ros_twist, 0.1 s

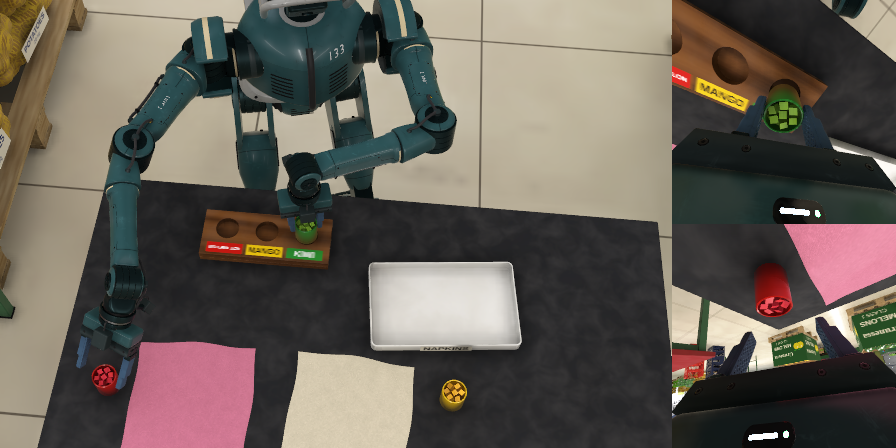R 710 -517 95, 51 -40 -76, 61 79 -1, 84. L 433 -60 83, 0 0 -100, 0 100 0, 49. Base. Camera 1429 -184 1812, -49 9 -87, 17 98 1

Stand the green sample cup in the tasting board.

right_twist: {linear: {x: 0.000, y: 0.000, z: 0.000}, angular: {x: 0.00, y: 0.00, z: 0.00}}
right_gripper: {position: 0.084}
left_twist: {linear: {x: -0.005, y: 0.005, z: -0.003}, angular: {x: 0.00, y: 0.00, z: 0.00}}
left_gripper: {position: 0.043}
cmd_vel: {linear: {x: 0.000, y: 0.000}, angular: {z: 0.00}}
